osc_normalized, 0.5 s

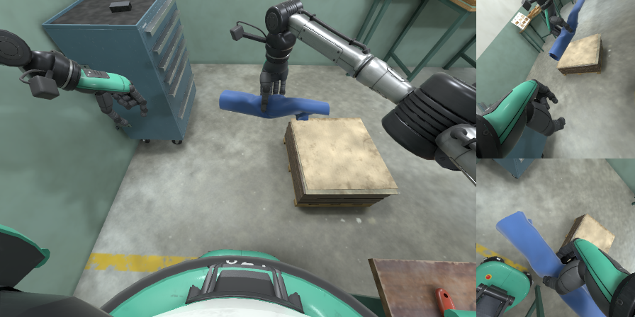R 552 -47 153, -57 1 -82, 82 -2 -57, 24, tips 21 20 124, 20 61 127, 3 55 126, -12 54 122, -28 51 110. L 444 304 193, -1 0 -100, -70 72 0, 20, tips 15 -22 124, 16 -72 125, 6 -43 74, -10 -41 66, -21 -39 60. Base. Head 4 52. Camera 110 5 526, 55 4 -83, 6 -100 -1

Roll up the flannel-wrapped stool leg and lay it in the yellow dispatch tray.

[0.000, 0.000, 0.000, 0.000, 0.000, 0.000, 0.81, 0.000, 0.000, 0.000, 0.000, 0.000, 0.000, 0.000, 0.000, 0.000, 0.000, 0.000, 0.000, 0.000, 0.000, 0.000, 0.000, 0.000, 0.000, 0.000, 0.000, 0.000, 0.58, 0.000, 0.000, 0.000, 0.000, 0.000, 0.000, 0.000, 0.000, 0.000, 0.000, 0.000, 0.000, 0.000, 0.000, 0.000, 0.136, 0.000, 0.000, 0.000, 0.000]
